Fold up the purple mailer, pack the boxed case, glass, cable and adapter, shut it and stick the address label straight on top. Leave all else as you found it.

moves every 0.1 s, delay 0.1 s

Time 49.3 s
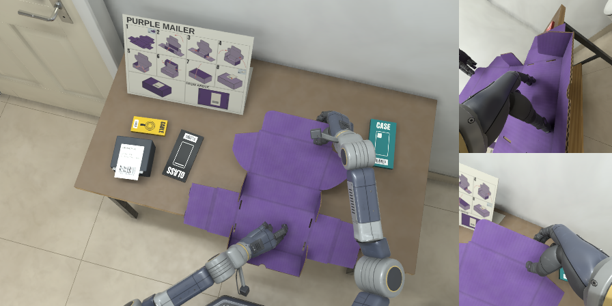C572 R561810368467594509526500597040t515520625i523576626m506572625r490540566l479539560e590792268 L527871305516588545409531473096t516512623i523394624m507394625r490460566l478461560e429856242

R491491470t500505500m500499500 L501508506483500507500
R491495468t500505500m500499499 L501508506483499508500
R491497468t500505500e516508487 L501508505482499509500
R491500470t500505500e514507488 L501508505482500509500m499505502
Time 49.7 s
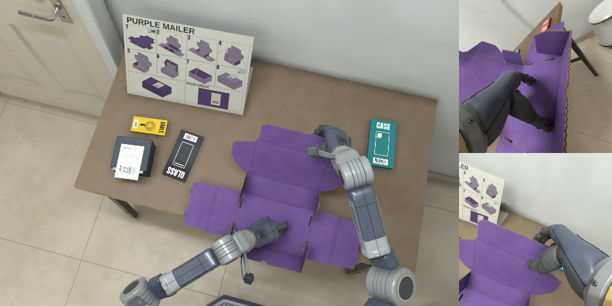C572 R557806355468594509526500596034t515526625i523577625m506572626r490540566l479539560e597796263 L527871306507597522407514467096t516512623i523394624m507393625r490460566l478461560e433851258

R492502472t500505500e511509489 L501508504484500509500
R492502471t500504500e510510489 L500507502489500507500t500493502
R491500469t500505500m500499500e510508489 L498508500494500505500
R491499468t500504500e509506490 L498509499t499505499
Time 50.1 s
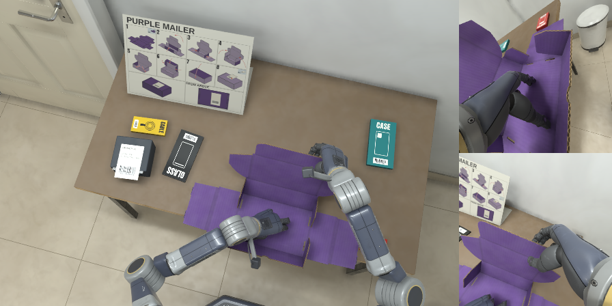C572 R554806342467594509526499597028t515531625i523577625m506572626r490540566l479539560e603800257 L528871307498600502406499466096t516505625i523394624m507395625r490460566l478461560e436845271

R491498468t500504500e509505490 Lt499507498m498503503
R490498467t500505500 L498509499497500504500
R491499470
R494501482t500505500 Lm498502502
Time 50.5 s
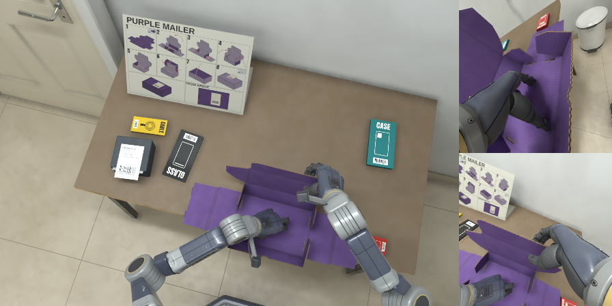C572 R550805327468594510526499596024t515536625i523577625m506573626r490540566l479539560e607803253 L528871307499600500406499465096t515511623i523394624m507395626r490460566l478461560e436845271

Rt500505500
Rt500502499i500499500m500497499 Lm498501501
Rt501509496i500494499m500493498r500500499l500500498
Rt502517491i499489498m499488496r500500497
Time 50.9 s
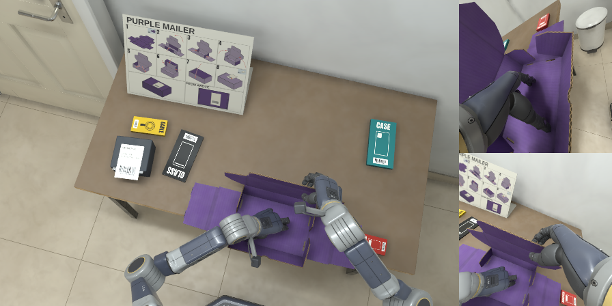C572 R549805323467594509526500596018t515542625i523576625m506573626r490540566l479539560e608803252 L528871307499600500406499466096t515512623i523394624m507395626r490460566l478461560e436844271

Rt503523488i499487497m499485495l501500497 Lm498500501
Rt502516491i499491498m499489496r500500497
Rt502514493i500495499m500490496r500500497l501501497
R500500500
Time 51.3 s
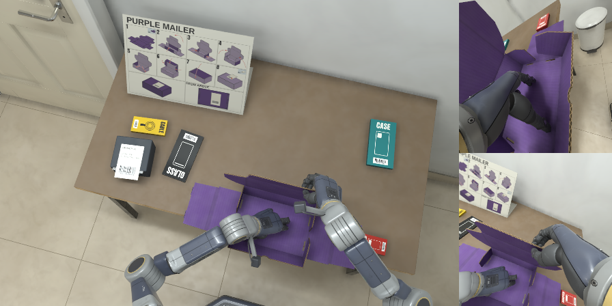C572 R549806323467594509526500597000t516552620i523566623m506566624r490540563l479539557e608803252 L528871307499600500406499466096t515512623i523394624m507395625r490460566l478461560e436845271

Rt502514493i500495499m500490496r500500497l500500498 Lm498499502
Rt502514493i499494499m499489496r500501497l500500498
Rl500500498
Rt502515492r500501498l500501498
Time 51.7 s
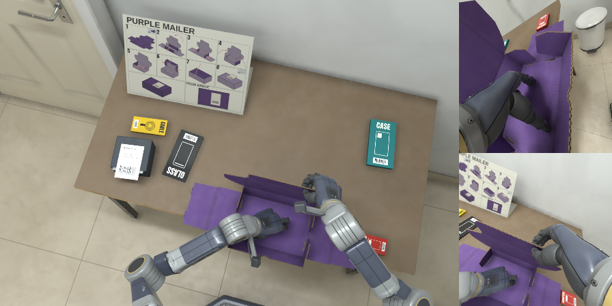C572 R549805323467594509526500597000t517553620i523566624m506566624r490540559l479540554e608804252 L528871307499600500406499466096t515512623i523394624m507395626r490460566l478461560e436845271

Ri499493498m500488496r500501498l500501498 L498510499
Lm497498501
R499502497
R498503494i500493498r499501499l500501499 L498507499498500504500
R498504494 L497489499499500502500m498498500
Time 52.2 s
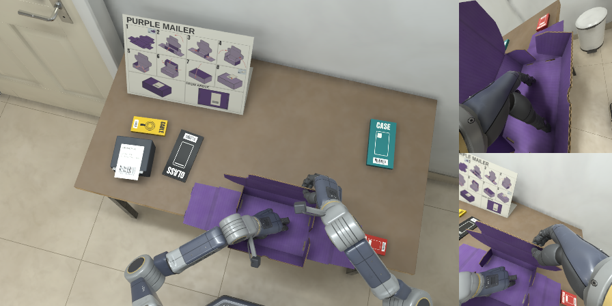C572 R549805322467594509526500597000t516553620i522566624m506566624r490542557l478541552e608804251 L528871307499600500406499466096t515512623i523394624m506394626r490460566l478461560e436845271

R498505494 L497468500500500500500
L499454499501500497500m501500499
L498452498501501495500m502501499e498484517
R499504498 L491460498500504495500
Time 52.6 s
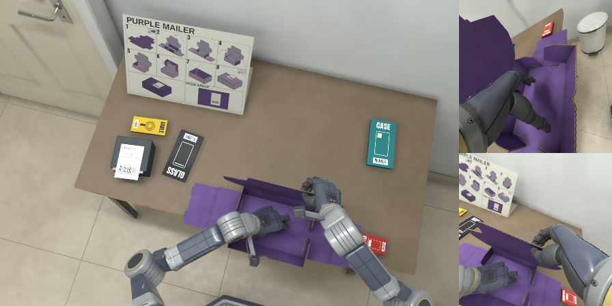C572 R548806320467594510526499597000t517553620i523566624m506566624r490542556l478542551e608804251 L527859307501600501406502465096t515512623i523394624m504393626r490460566l478461560e436842275

L483470500499507496500
L474483500498511497500
L467493499497514497500
L463497499497516497500
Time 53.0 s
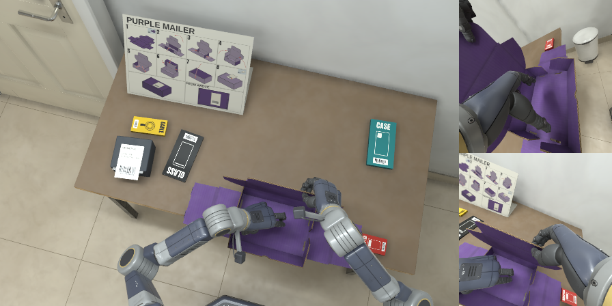C572 R548806320467594510526499597000t517553620i523566624m506566624r490542556l478542551e608805251 L520845307508600500403508476096t515512623i523394624m506394625r490460566l478461560e431838277

L462498499497517498500
L462499499496517498500
L465499500497516498500
L478499500498510499500
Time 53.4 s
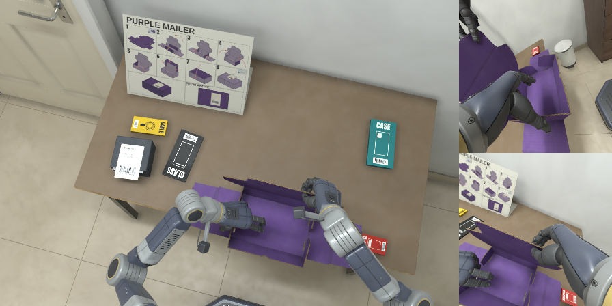C572 R548806320467594510526499597000t517553620i523566624m506566624r490542556l478542551e608805251 L504844306511599493401511500096t515512623i523394624m506394625r490460566l478461560e423839272

hold
hold
hold
hold
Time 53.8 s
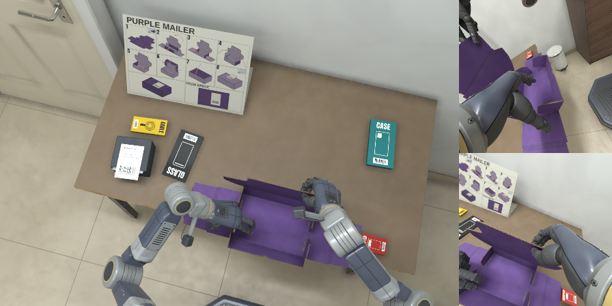C572 R548806320467594510526499597000t517553620i523566624m506566624r490542556l478542551e608805251 L498844306512599490401513509096t515512623i523394624m506394625r490460566l478461560e421838271

hold
L499501499
L499502499
hold
hold
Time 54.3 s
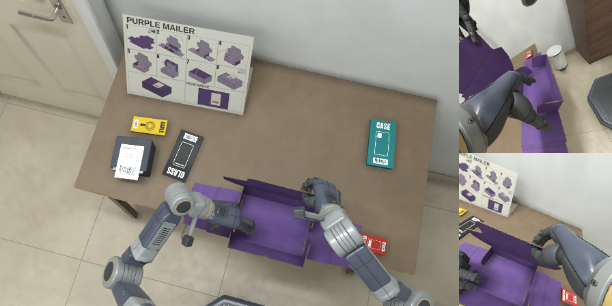C572 R548806320467594510526499597000t517553620i523566624m506566624r490542556l478542551e608805251 L498844306512599490401512508096t515512623i523394624m506394625r490460566l478461560e421838271

hold
Lt505498501i501497499m500499500
Rt501514492r500501500 Lt534476501i501489495m500492499r500500505l500501501
Lt557446489i502474485m499475494r499493531l500502513
Lt553419469i503466475m499465486r494453553l493479539
Lt516411453i502474480m498466481r494408534l482436537
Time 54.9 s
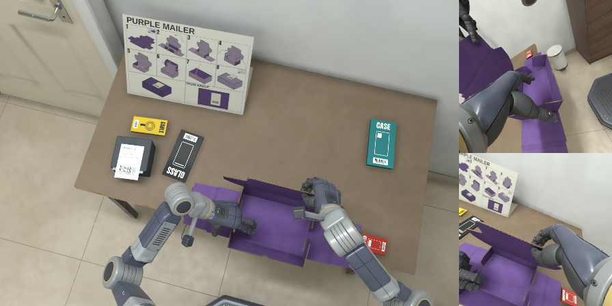C572 R548806320467594510526499597000t517552620i523566624m506566624r490543556l478542551e608805251 L498845306512599490401512508092t549491624i524384620m506384624r489461576l478462563e421838271

Lt487435462i501489489m499482487r494408503l480419512
Li500497496m499491492l484439488
Lt486488494i500497496m500494495l497477487
Lt493495498m500496496r499492492l501493493
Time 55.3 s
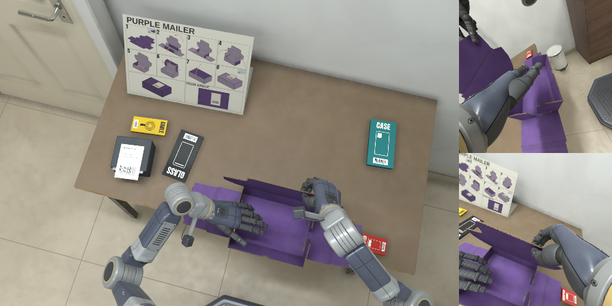C572 R548806320467594510526499597000t517552620i523565624m506566624r490543556l478542551e608805251 L498845306512599490401512508032t564402578i527359600m504351606r483365606l459386594e421838271

L499506500500500496500t495497499m500498498r499494494l502496495
L497516500500501489500e499516478
L497524500500501485500t498499499m500499499r500498498l500498498
L497526501500501484500
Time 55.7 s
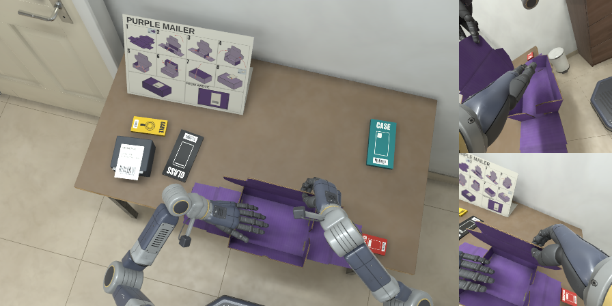C572 R548806320467594510526499597000t517552620i523565624m506566624r490543556l478542551e608805251 L498848306519598490402520509030t556397575i527356597m504347602r482356598l460378586e421842266

L497526501500501483500
L497526501501501483500
L498528500501501486500
L499529500502501491500
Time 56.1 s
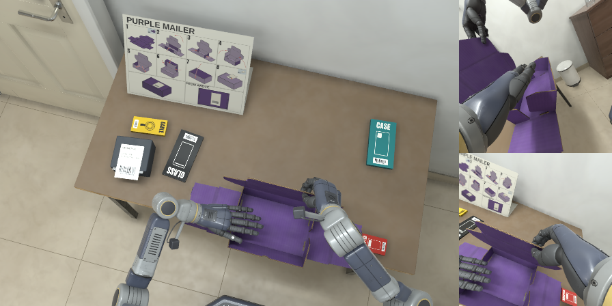C572 R548806320467594509526499597000t517552620i523565624m506566624r490543556l478542551e608805251 L498859306544589490411545511030t555396575i527356597m504347602r482355598l460377585e426852251

L500525505502500495500
L503515513503500497500
L505508519504500499500
L506505521504500500500t501500500
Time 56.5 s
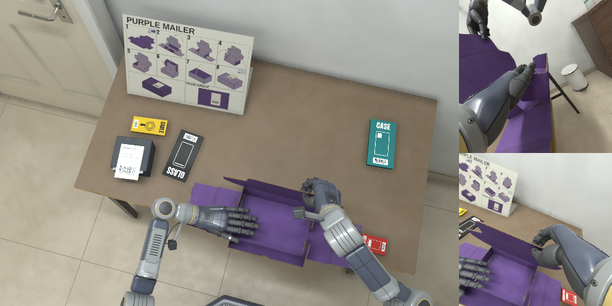C572 R548806320467594510526499597000t517552620i523565624m506566624r490543556l478542551e608805251 L498869308553585492416553512030t555396575i527356597m504347602r482355598l460377585e429854248

L506506521504500500500e496491520
L506507520504500499500t499500502
L505507518504500499500t500501502
L505506516504500500500
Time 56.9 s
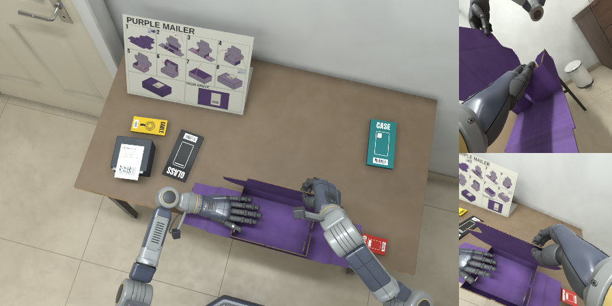C572 R548806320467594510526499597000t517552620i523565624m506566624r490543556l478542551e608805251 L501871319554584497417554516029t555395573i527356597m504347602r482355598l460377585e428850257

L503507511499500501500t498501503
L500510501491503503500t499502503
L498511494489504504500t501503504
L498509491492504504500
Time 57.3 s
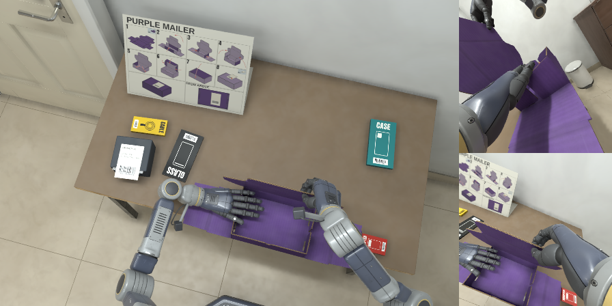C572 R548806320467594510526499597000t517552620i523565624m506566624r490543556l478542551e608805251 L502873323553584492417554515028t554394572i527356597m504347602r482355598l460377585e429847263

R499503500 L498509489495505503500t503503505
R499502499t501514493 L498509488497507503500
L499509487497509503500t507505504
R500502500 L501510486497509502500t509506504
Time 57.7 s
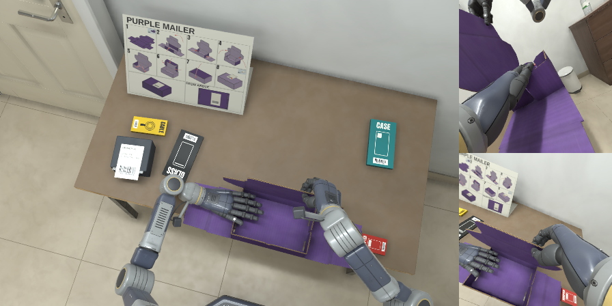C572 R548806320467594509526499597000t517552620i523565624m506566624r490543556l478542551e608804251 L501873320549585480416552516027t550394574i527356597m504347602r482355598l460376584e429845266

L503510488498508502500
R500501500 L504510493500507502500
L504510495501505502500t507505504l501502502
Ll501502503
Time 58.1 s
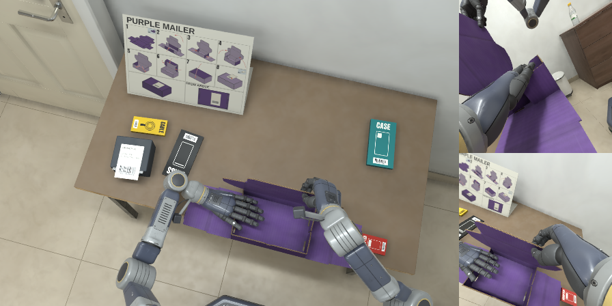C572 R548805320467594509526500597000t517552620i523565624m506566624r490543556l478542551e608804251 L502873317547584473418553523029t554395574i527356597m504347602r482355598l460376584e430843270

L501510495t506505504
Lt505505505l500502502
Ll500503503
Rt501507497i499496499m500494498 L501510495500501502500
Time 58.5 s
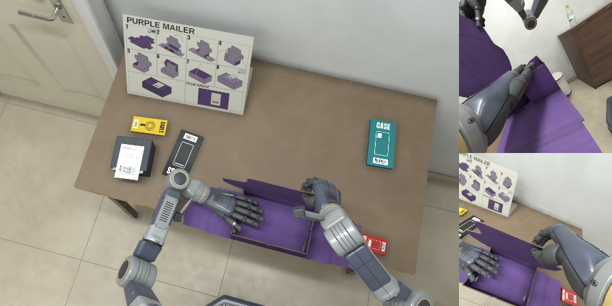C572 R548805320467594509526500597000t517552620i523565624m506566624r490543556l478542551e608804251 L502873317546584472419553524030t556396574i527356597m504347602r482355598l461377585e431843271

Rt499500500i500499500m500499500
Rt500499500i500502500m500501500 Lt505505505
R499500499t500498500i500503500m500503500 Lt505506505
Rt500497500i500504500m500504500
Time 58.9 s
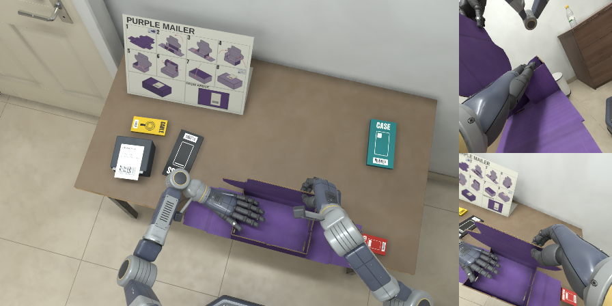C572 R548806320467594509526500597002t516550621i523567624m507567624r490543556l478542551e608804251 L502873317546584471419553524030t557396574i527356597m504347602r482355598l461378586e431843271

R500500500t500485502i500509501m500509501r500499502l500499501 Lt505505504
R500500500t499469503i501518501m500516500r500500504l501497503 Lt501503503
Rt499462503i501525501m500522500r500499504l500499504 Lt504504503l499501501
Rt499463502i500524501m500526500r500496506l500499503 Lt503504503
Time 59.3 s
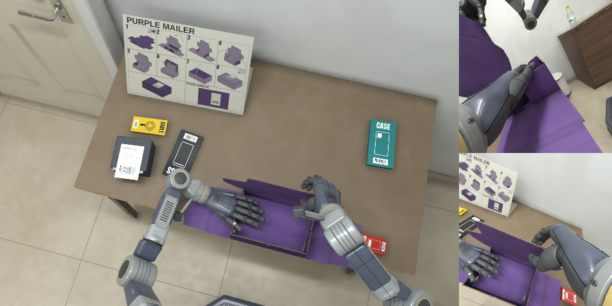C572 R548806320467594509526500597036t516530624i524581625m507580625r490543558l478540553e608804251 L502873317546584471419553524030t556397575i527356597m504347602r482355598l460378586e431843271

Rt500467500i500517500m500523500r500497507l501499506 Lt504504503
Rt500477498r500498507 Lt504504503
Rt500487498i500506499r500500506 Ll500500501
Rr500501505 Lt505504503
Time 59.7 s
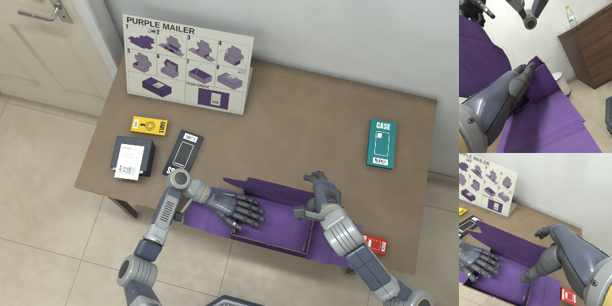C572 R548805320468594509526500597096t515491624i524602625m507606625r490539566l479539559e608804251 L502873317546584471418552524030t554397575i527356597m504347602r482355598l460378585e431843271

Rr500502504
Lt505503502l500501501
Rr500501502 Ll501502502
R501503508 Ll501503503
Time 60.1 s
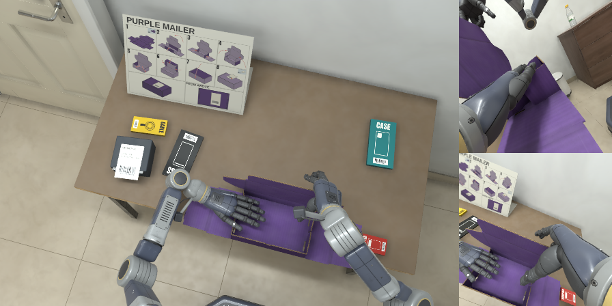C572 R548805320468594509526500597096t515488623i524604625m507606625r490540570l479539560e608804251 L502873317546584472419553525031t556397575i527356597m504347602r482355598l460375583e431843271

R505503522 Lt503502503
R508503532e495495507 Lt502502503
R508504536r500501500e493494509 Lt500501503
R508504536r500500499e491496510 Lt502503503l499501500
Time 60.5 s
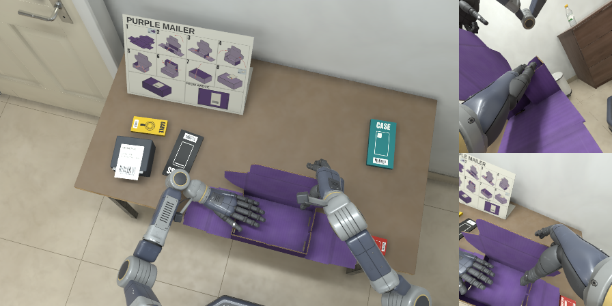C572 R551805330468594508526500597096t515488623i524604625m507606625r490540570l479539560e607802253 L502873317546584473419553525031t557397575i527356597m504347602r482355598l461377586e431843271

R508505534e491495510 Ll499501500
R509507534r500500499 Ll499501500
R510509534r500500498 Lt499501502l499501499
R508495525501500500500 Lt501501502l499501499
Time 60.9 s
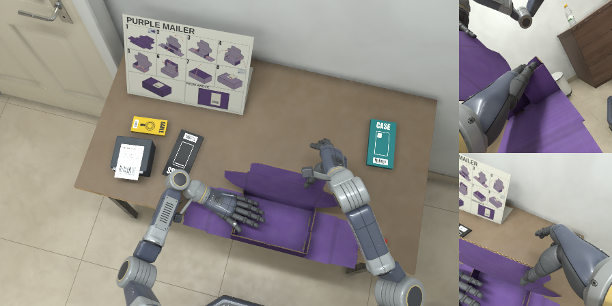C572 R555808345467594508526501597096t515488623i524604625m507606625r490541568l479539559e602800258 L502873317546584473419553526032t558398575i527356597m504347602r482355598l460377586e430843271

R504470508 Lt500501502l499500498
R506463490502496498500 Ll499499497
R516478474502491495500e518493486 Ll499499496
R526493465502487494500e526505476 L500511496l499499496
